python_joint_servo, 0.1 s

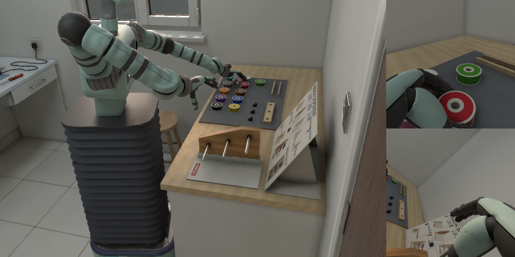R joints 10 138 -30 127 -113 -40 -120, 397 -302 340, 35 36 -87, 61 61 50, 81, tips 13 -10 103, 18 89 104, 3 90 105. L joints 32 61 -45 64 30 -23 122, 595 500 26, 57 -38 -73, -55 -83 0, 53, tips 13 -9 105, 17 -73 106, 3 -74 106. Torso joints 286. Base. Camera 429 -1426 875, -6 86 -51, 100 4 -5
right.servo_j([0.171, 2.417, -0.528, 2.215, -1.966, -0.695, -2.096])
right.gripper.move(0.081)
right.move_thumb(0.013, -0.010, 0.103)
right.move_index(0.018, 0.089, 0.104)
right.move_middle(0.003, 0.090, 0.105)
left.servo_j([0.556, 1.065, -0.784, 1.121, 0.520, -0.393, 2.124])
left.gripper.move(0.053)
left.move_thumb(0.013, -0.009, 0.105)
left.move_index(0.017, -0.073, 0.106)
left.move_middle(0.003, -0.074, 0.106)
torso.move(0.286)
base.move(0.000, 0.000, 0.000)

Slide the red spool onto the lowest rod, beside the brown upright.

left.servo_j([0.556, 1.065, -0.784, 1.121, 0.521, -0.393, 2.124])
left.gripper.move(0.049)
left.move_thumb(0.013, -0.013, 0.105)
left.move_index(0.017, -0.072, 0.106)
left.move_middle(0.003, -0.073, 0.106)
